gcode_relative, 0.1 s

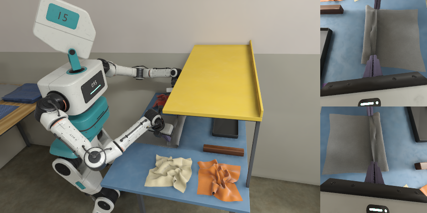R 506 22 38, 10 48 -87, 98 -20 0, 2. L 507 271 39, 10 -48 -87, -98 -19 0, 2. Base. Camera 793 -906 841, -27 81 -52, 96 27 -9

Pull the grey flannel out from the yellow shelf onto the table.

T1 G91 G1 X-0.4 Y0.4 Z-4.0 A-0.6 B0.1 C0.5 S0.0
T2 G91 G1 X0.2 Y-0.2 Z-3.6 A0.5 B0.1 C-0.5 S0.0
